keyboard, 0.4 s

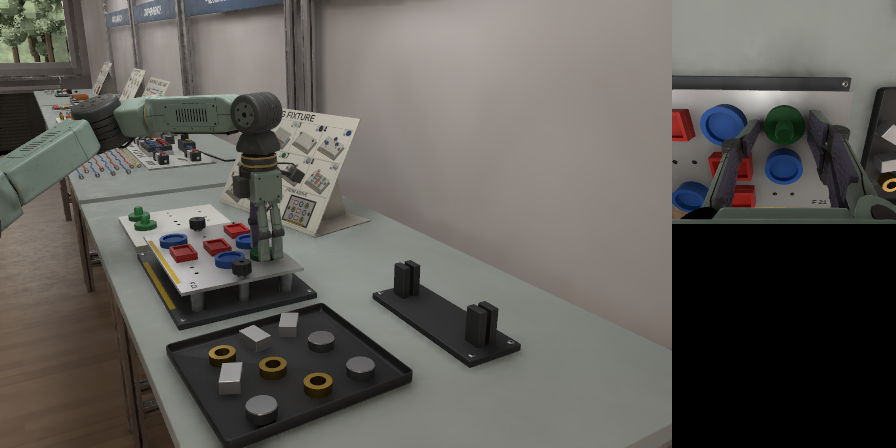R -138 366 991, 0 100 0, 48 0 -87, 61. Base. Camera 1305, 0 31 95, 100 0 0

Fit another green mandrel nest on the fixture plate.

> a31 r41 w29
